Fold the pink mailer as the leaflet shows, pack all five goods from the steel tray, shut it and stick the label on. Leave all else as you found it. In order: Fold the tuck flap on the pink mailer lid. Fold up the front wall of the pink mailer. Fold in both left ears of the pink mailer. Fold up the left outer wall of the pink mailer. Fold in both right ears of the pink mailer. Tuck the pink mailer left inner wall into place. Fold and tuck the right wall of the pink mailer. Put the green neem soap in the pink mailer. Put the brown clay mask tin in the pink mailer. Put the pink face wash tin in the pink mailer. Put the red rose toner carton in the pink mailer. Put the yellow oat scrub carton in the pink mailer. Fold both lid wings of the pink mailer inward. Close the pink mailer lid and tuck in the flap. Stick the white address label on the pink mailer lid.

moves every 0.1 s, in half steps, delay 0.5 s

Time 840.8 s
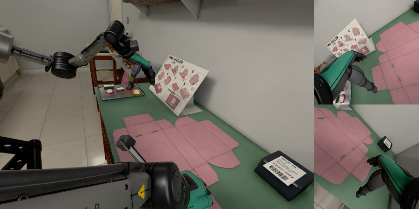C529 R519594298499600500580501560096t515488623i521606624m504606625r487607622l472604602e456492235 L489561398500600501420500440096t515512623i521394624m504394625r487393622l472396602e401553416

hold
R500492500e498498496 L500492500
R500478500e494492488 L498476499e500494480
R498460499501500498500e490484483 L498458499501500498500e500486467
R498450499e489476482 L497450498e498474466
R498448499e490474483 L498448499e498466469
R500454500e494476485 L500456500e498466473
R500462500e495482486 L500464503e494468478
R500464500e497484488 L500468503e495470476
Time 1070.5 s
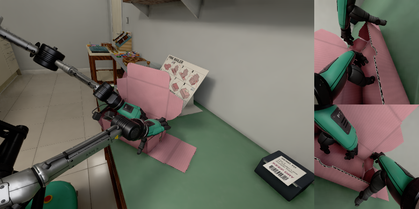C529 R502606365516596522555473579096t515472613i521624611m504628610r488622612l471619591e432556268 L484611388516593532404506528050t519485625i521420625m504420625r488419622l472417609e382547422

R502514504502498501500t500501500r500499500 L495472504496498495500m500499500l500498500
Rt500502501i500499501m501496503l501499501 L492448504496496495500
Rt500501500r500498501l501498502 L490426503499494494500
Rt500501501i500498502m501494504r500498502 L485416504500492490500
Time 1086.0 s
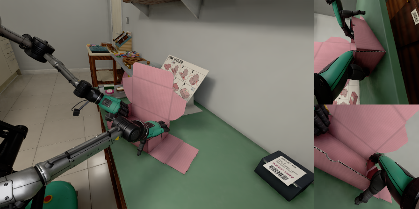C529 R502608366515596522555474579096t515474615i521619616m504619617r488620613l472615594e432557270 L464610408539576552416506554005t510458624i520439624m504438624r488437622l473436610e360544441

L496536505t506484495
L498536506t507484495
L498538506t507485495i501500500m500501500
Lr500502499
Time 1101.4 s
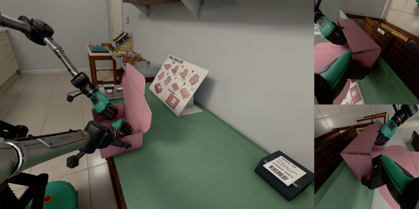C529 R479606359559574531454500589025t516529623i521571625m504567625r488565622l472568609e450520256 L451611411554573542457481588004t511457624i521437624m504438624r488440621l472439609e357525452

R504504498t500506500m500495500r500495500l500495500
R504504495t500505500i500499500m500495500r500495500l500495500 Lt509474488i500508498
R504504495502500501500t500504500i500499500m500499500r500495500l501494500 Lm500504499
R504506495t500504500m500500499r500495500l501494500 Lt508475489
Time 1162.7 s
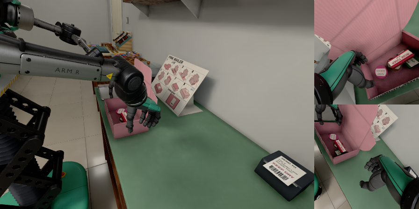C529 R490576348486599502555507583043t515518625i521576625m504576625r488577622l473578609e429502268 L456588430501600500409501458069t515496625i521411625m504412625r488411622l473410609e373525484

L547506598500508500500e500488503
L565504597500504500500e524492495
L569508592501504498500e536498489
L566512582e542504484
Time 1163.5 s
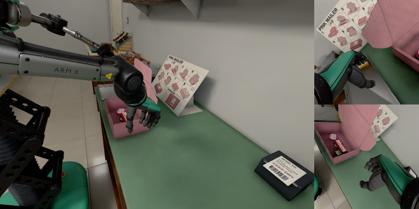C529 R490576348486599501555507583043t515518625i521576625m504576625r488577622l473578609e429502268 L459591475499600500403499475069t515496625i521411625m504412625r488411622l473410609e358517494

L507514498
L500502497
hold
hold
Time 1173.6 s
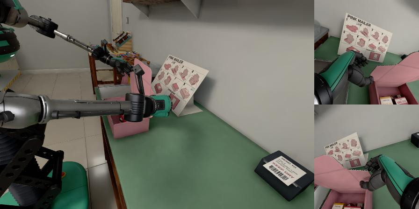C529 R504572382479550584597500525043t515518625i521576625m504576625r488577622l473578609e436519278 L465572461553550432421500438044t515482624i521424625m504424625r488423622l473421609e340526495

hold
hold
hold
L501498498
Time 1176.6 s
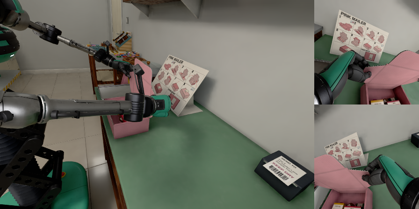C529 R504572382479550584597499525000t515539624i521552625m504553625r487554622l473551609e436519278 L469572453554550432422500438005t515466624i521444626m504449626r488446622l473446610e344531493

Li500508497m500508496r500503499
Lm500509496
hold
Li499507497
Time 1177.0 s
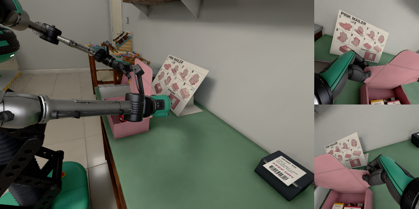C529 R504572382479550584597499525000t515539624i521552625m504553625r488554622l473550609e436519278 L469572453554550432422500438000t515463624i521449625m504449626r488447621l473450610e344531493

hold
hold
L499498502
hold
hold
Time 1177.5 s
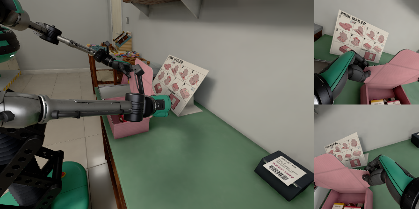C529 R504572382479550584597499525000t515539624i521552625m504553625r487554622l473549609e436519278 L469572453554550432422500438000t515463624i521450624m503450626r487448621l473451610e344531492

R488500496504516501500 L488500493497486498500
R476500495509530502500 L478502486494470495500e458572469
R468500496510534503500 L473504482492464494500
R467502500512536501500 L477504478493464492500
R466502505510536500500 L479506474493462492500
R464502508510536500500r501495498 L482506471493462492500
R465504514513534500500 L487508468493464492500t501483493i499506497m502509495
R466504519514534498500 L491508466494464491500e503564427
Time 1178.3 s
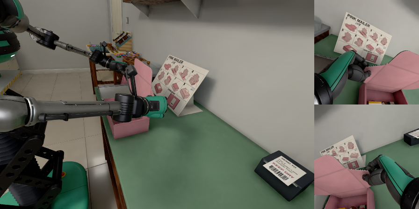C529 R501572381491547588599499510000t515539624i521552625m504553625r487554622l473549609e434519275 L467572452564547439431500428000t515463624i521450624m503450626r487448621l473451610e339538489

R467504520512534497500 L494510465494464491500e509558422
R470506523512534497500 L496510465494464488500e513554417
R472506527512534497500t502518493i499488495r500499500 L501512466494464488500e519550414
R471508528514534495500 L503514462497464488500e525542414
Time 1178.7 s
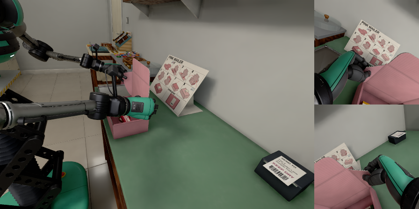C529 R495572381519539590598499479000t515540624i521552625m504553625r488553621l473549609e430522272 L463571448583540460456501410000t515463624i521450624m503450625r487449621l473451610e333557475

R474510528513532492500 L506516462497466488500e528534416
R473512530513530492500 L506518462498468486500e529526422
R464520525513524492500e496560552 L497526460498474486500e522518434
R458528519510518493500 L487534458497482488500e509512449
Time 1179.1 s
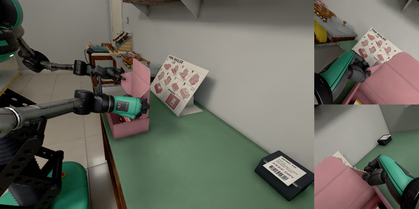C529 R490572383544531584589499454000t516540624i522553626m504552624r488551620l473549609e430532277 L461572443594531484482501402000t516463624i520449624m503451624r487450620l473451610e335568458

R457536510506508495500 L481542463498490493500t499482494i500507498e494506468
R460542503 L476548469
R467546498 L475552476
R474550495 L478554483t499485494i499511495m502513493
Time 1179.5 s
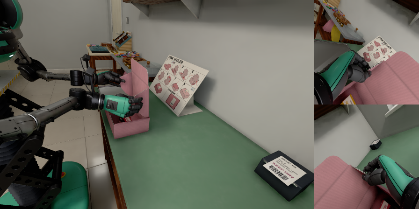C529 R486573386563522575577499436000t517539624i522554626m504553624r488551621l473549609e430543285 L461573437597522505505501400000t516463624i520449624m503450624r487450620l473451610e339573446

R480554493t502516494m501493497 L480554490
R485550494 L484552495e464504465
R491532498 L490536497e465506456
R493520502m500493496l492501501 Lt501484494i499508497l490499501
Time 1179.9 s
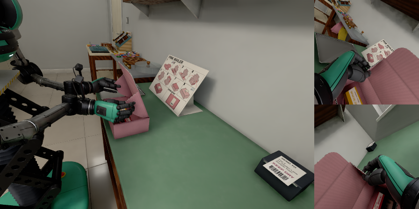C529 R478579384570516570571499430001t516540624i523556627m504555626r488551621l473549609e427550290 L455579432598516513513501401000t515462623i521446626m503447626r487450620l473451610e338575439

Rt504516493l486502501 L499518494t503482493i499508497m501508496l490499501
Rl483503502
Rt505517494l482504502
Rt505521492i496482493m500493497l480504502 Lt502487495i500507497m501507497l493499502
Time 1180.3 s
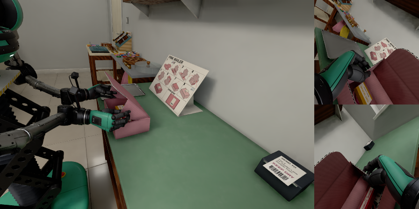C529 R474588381569515571572499430000t515540624i523556626m505555626r488551621l481549608e423552289 L450588431598516513513501401000t514462623i521448624m503448626r487449621l481452608e331575433

Rt507528487i496478490m501491496r500497499l478504502 Lt500495499i500502499m500502499r500501500l497500501
R498514506t507529486i497477489m501490495l477504502 Lt500501500i500499500m500499500r500499500l499500500
Ri500476489l475504502 Lt499502500r500499500l500500499
Ri498477489l473505502 Lt499502500i500499500m500499500r500498500l498498500
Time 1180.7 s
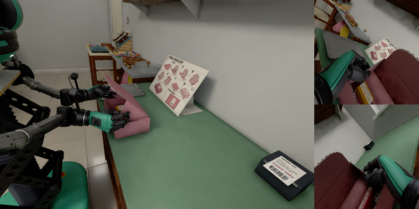C529 R474588381569516571572499430000t515540624i523555626m504554625r488552621l482549608e423552289 L450588431598516512512501401000t515462623i521448625m503448626r487449621l482451608e330575433

Lt499502500i500498500m500498500r500497500l496497501
Rt506528486l471505501 Lt500506500i500494500m500492500r500496499l496494501
Lt500512501i500486500m500486499r499481501l492480501
Rm500489494r501496498l469506501 Lt500517500i500481499m500481498r499475500l486467500
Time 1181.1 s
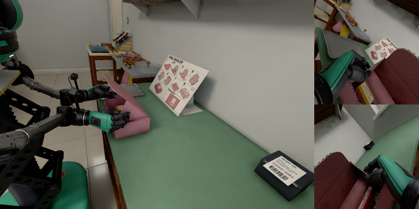C529 R474588381569516570571499430000t517541624i522555626m505554626r487552621l482550608e423552289 L450589431598517512512501401003t515464624i521446625m503446627r487448621l485452607e330576433

Rt503530484i498479490m500490495l492498501 Lt500517501i500481500m501485498r500476500l486468500
Lt500510500i500489500m501489499r501489499l494488500
Lt500503500i500496501m501495500r500497500l499498501
Lr500501501l501503501
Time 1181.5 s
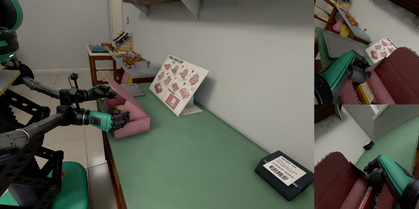C529 R474588381569516570571499430000t517541624i522555626m505554626r487552621l481551608e423552289 L450589430598517511512500401011t515467624i521442625m503441627r488445620l484448607e330576433

Rr500498499l490501502 Ll501501501
hold
Rl489502502
hold
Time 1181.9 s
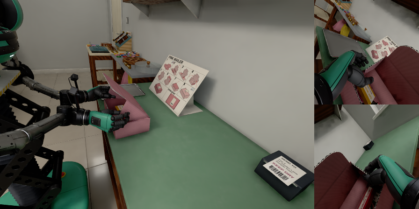C529 R474588381569516570571499430000t515542623i519555626m504554625r488551621l482549607e423552289 L450590430598518511511500401048t515484624i521422625m504422625r488420621l472419608e330576433

hold
Rl488502502
hold
Rl487502502 L504502501
hold
L503502502
Rl485503502
hold
L497498500
L477484500500498500500
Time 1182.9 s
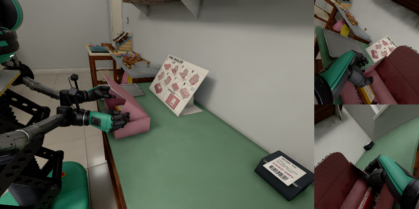C529 R474588381569516570572498430000t515542623i519555626m504554625r488551621l482549608e423552289 L450590430598518511511500401047t515484624i521422626m504422625r488422621l473420609e330576433

L454472501
Rt506530484l484503502 L440468510500498500500
L435468523
L440468533504504501500
Rl483503503 L451470535509508504500
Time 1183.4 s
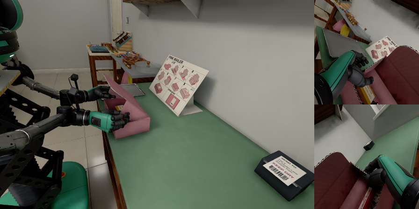C529 R474588381569516570572498430000t515542623i519555626m504554625r488551621l482549608e423552289 L449589430598518511512500401047t515484624i521422626m504422625r488422621l473420609e330576433

L472470527514514511500
L491468516521520516500
Rm501489494l481503502 L500464510522522517500
L501464508522522517500
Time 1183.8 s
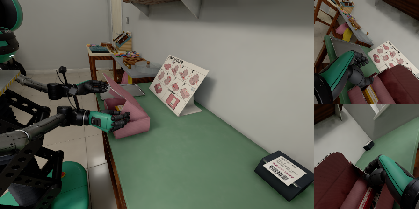C529 R474588381569516570572498430000t515542623i519555626m504555625r488551621l481549607e423552289 L434582434598518512512501401047t515484624i521422626m504422625r488422621l473420609e315572439

L501466508522522517500
L503466510522522517500
L513464510524522515500
Rt507530484l480504502 L527464508524524518500
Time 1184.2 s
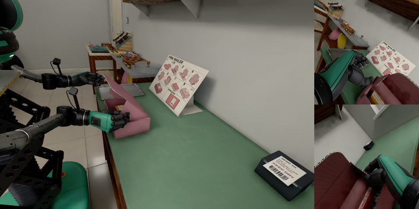C529 R474588381569516570571498430000t515542623i519556626m504555626r488551621l482549608e423552289 L430576438596526503500513401047t515484624i521422626m504422625r488422621l473420609e309568447

L544464511524524518500
L554464511522522517500
L551464506522522517500
Rl479503502 L543464500522522517500
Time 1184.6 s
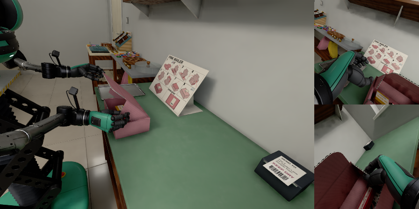C529 R474588381569516570571498430000t515542623i519556626m503555625r488551621l481550608e423552289 L430568439591541492478530407047t515484624i521422626m504422625r488422621l473420609e307561460

L535464494522522517500
L531464488522522517500
L530464487524522518500
Rl478504502 L530466487524524518500e558470536
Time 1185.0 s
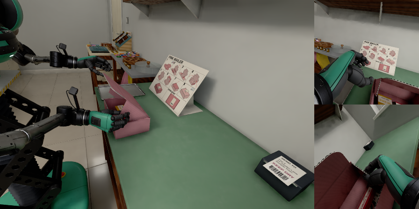C529 R474588381569516570571498430000t515542623i519556626m503555625r488551621l481550608e423552289 L439561441584553486461540417047t515484624i521422626m504422625r488422621l473420609e314559467

L528466486521524518500e558468533
L524464485521522518500e558470526
L514464481522522517500
Rl477504502 L507466478522522517500
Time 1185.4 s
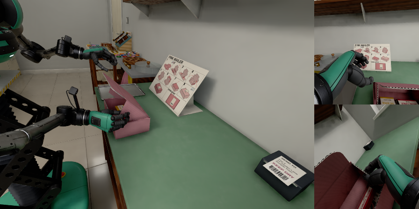C529 R474588381569516570571498430000t515542623i519556626m503555625r488551621l481550608e423552289 L446553438572568483440547435047t515484624i521422626m504422625r488422621l473420609e328555477

Rt504529484m501490495l492499502 L501474468522522517500
L503484457520520517500
L517500438516518515500
L536512422514516511500
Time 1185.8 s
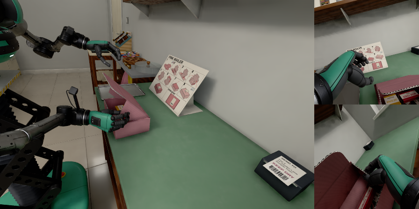C529 R474588381569516570571499430000t515542623i519556626m503555625r488551621l481551608e423552289 L450546434559579484424548456047t515484624i521422626m504422625r488422621l473420609e340548483

Rl490501501 L549520415514514511500e595506451
L557522415514514511500
L560520417514514511500
L560520417512514511500
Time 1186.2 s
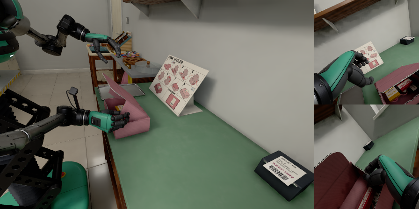C529 R474588381569516570571498430000t515542623i519555626m503555625r488551621l482549608e423552289 L451543424547588489413543475047t515484624i521422626m504422625r488422621l473420609e354546482

L561520416512514511500
Rt505530485l489502502 L557520421513514510500e567478438
L536512452
hold
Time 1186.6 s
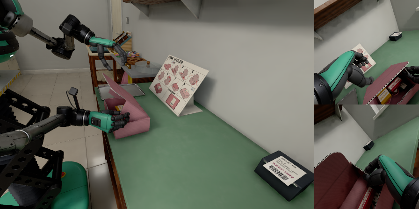C529 R474588381569516570572498430000t515542623i519555626m503555625r488551621l482548608e423552289 L462547406538592495408537490047t515484624i521422626m504422625r488422621l473420609e374546470

L502500504498500499500
hold
hold
L489518492t500503500i500497500m500497500r500497500l500497500
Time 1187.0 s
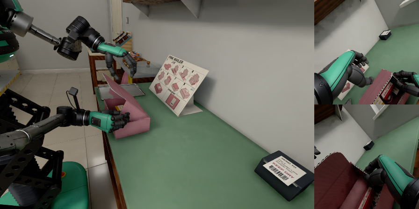C529 R474588381569516571572499430000t515542623i519555626m503554625r488551621l482548608e423552289 L473551390531595500405531501047t515484624i521422626m504422625r488422621l473420609e388542457

Rt506530485l488502502 L476536482t500507500i500494500m500494500r500493500l500496500
L470544483500500497500i500494500r500494500l500496500
L471544486499498494500l500496500
Rt506530484l486502502 L477550490499500494500
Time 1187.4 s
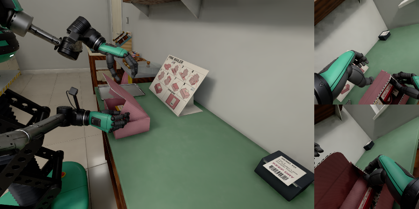C529 R474588381569516570572498430000t515542623i519555626m503555625r488551621l482548608e423552289 L473551390531595500405531501047t515484624i521422626m504422625r488422621l473420609e388543457

L485556494499500494500t501505501
Rt508530484l482503502 L497562500500500493500t502507501e477518508
L506562505500500493500
Rl480503503 L514554511500500493500t502508500
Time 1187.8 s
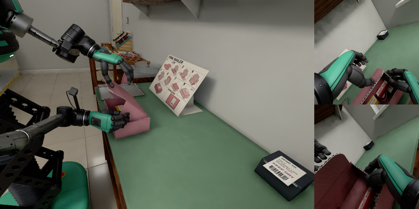C529 R474589381569516570572498430000t514542623i519555626m503555625r488551621l483549608e423552289 L468557387533594500406533501056t514487624i521416626m504416625r488416621l473415609e385546457

L516544512
Rl479503503 L513528510500500497500t501505500
Lt500502500
Lt499500500
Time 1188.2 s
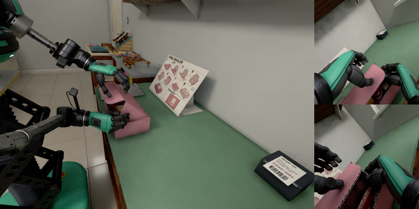C529 R474589381569516571572498430000t514542623i519555626m503555625r488551621l485549607e423552289 L465568386538593500407538501056t514487624i521416626m504416625r488415621l473413609e380551458

Rt508530484l478504503 Lt499494500i500502500m500501500
Lt499486500i500506500m500503500
Rl477504503 Lt499478498i499510499m500505499r500505500l500504500
Lt499485500i500507500m500503500l500506500
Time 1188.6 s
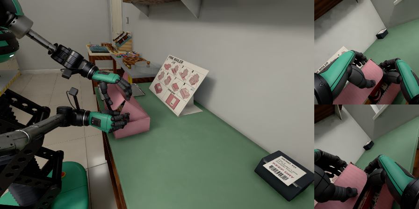C529 R474589381569516570572499430000t514542623i519555626m503555625r487551621l484549607e423552289 L468575387540592500408540501065t517495625i521416626m504416625r488415621l473413609e377553458

Lt499494499m500503500r500508500l500508500
Rt508530484l476504503 Lt499498500i500507500m500502501r500507500l500507500
Lt499496499i500508499m500503500r500506500l500505500
Rl475504502 Lt498497500
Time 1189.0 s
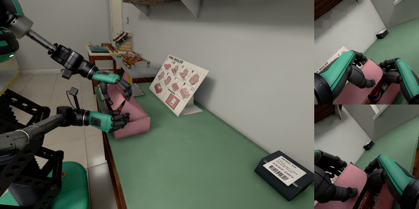C529 R474589381569517570572499430000t515542623i519555626m503555625r487552621l484550607e423552289 L467575387540591499409540501060t517492625i521416626m504418625r488415621l473413609e377553458

Rt506522490i501484494m501493497r501498499l484503503 Lt498499500i500506500
R498506503t502507498i501496499m500498499r500499500l496501501 Lt498500500i500505500
R497504500t500499500i500501500m500501500r500501500l500501500
Rt500499500i499501500m500501500r500501500l500502500 Lt498501500i500504500m500499501
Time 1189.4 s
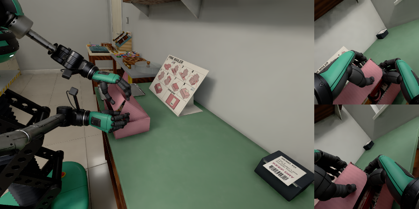C529 R474589381569517570572499430000t515542623i519555626m503555625r487552621l483550607e423552289 L468574387541591499409541501050t517485624i521418626m504422625r488425622l473423609e377553458

R499500502502498501500t500498500i499502500m500501500r500502500l498502500
Rt500498499i499502499m500502499r500503500l499502500 Lm500499500
Rt500493500i499506499m500506499r500507500l499505500 Lt498499500
Rt500488500i501509499m500509499r499512501l493518502
Rt501487501i502506500m501507500r500509500l489519501 Lt498500500
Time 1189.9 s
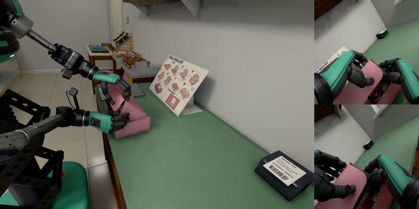C529 R473589381568517571572499431002t515540624i519557626m503556626r487553622l484551607e423552288 L468575387540591499409540501051t517487624i521420626m504423625r488426622l473424609e377553458

Ri502500500m501501500r500503500l492509501
R487498488t502489501i501503500m501503501r501503499l497506500
R469494464t502484500i501508500m500508500r500509500l499508500 Li500501500
R460490440t502479499i501515500m500514500r500514500l499513500
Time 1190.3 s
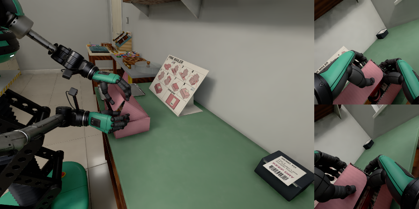C529 R473589381568517571573500431013t514535623i518563625m503562625r487560622l482557608e423551288 L468575387540591499409540501052t517488624i521420626m504422625r488426622l473424609e377553458

R461486423t501476498i500517500m500515500r500518500l499516500
R475484426496494499500t499486500i500518500m500517500r500517500l500517499
R493482440491486498500t499490501i500517500m500518500r500517500l500516497
R513482457487480498500t499497501r500512500
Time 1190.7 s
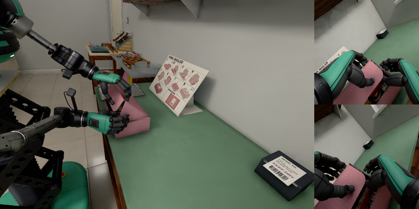C529 R470589377568517571573500431033t515520624i520568625m504568625r488568622l474571609e422550285 L468575387540591499409540501052t517489624i521420626m504422625r488426622l473424609e377553458

R523482472482474497500
R529480482479470494500t500501500
R530478483479468494500m500501500
R531480488479468494500
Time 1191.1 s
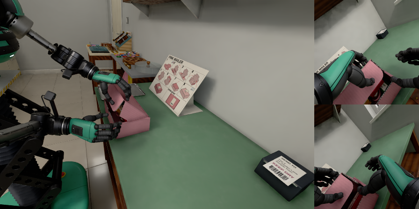C529 R464586363566519573575498434072t516499623i521587626m504585625r487587622l473591608e420541275 L468575387540591499409540501052t517489624i521420626m504422625r488426622l473424609e377553458

R531486496478468496500
R532490504478470496500
R534492511478470496500
R535494516478470496500
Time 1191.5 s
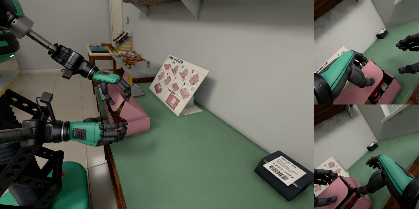C529 R469582358550527582586488451083t515497624i521595626m504595625r487596622l473597606e421525267 L468575387540591499409540501053t517489624i521420626m504422625r488426622l473424609e377553458

R535494516478470496500
R534496518478468496500
R534494518478468496500
R534494518478470496500
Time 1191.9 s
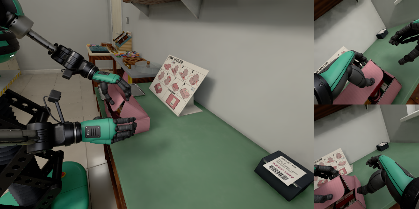C529 R476580358529541587595478479083t515498624i521595626m504596625r487596622l473597606e421511263 L468575387540591499409540501053t517489624i521420626m504422625r488426622l473424609e377553458

R534494518478470496500
R528496516482474497500
R522498511487482498500
R517498508490486497500
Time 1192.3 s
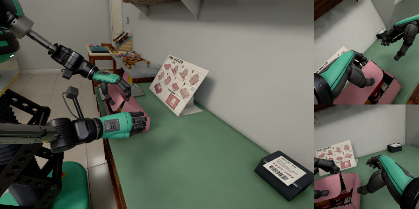C529 R482579362510554584596473506083t515498624i521595626m504596625r487596622l473597606e422510264 L468575387540591499409540501053t517489624i521420626m504422625r488426622l473424609e377553458

R515496506491486498500
R517498508491488498500
R517496510490486497500
R516496512490484497500
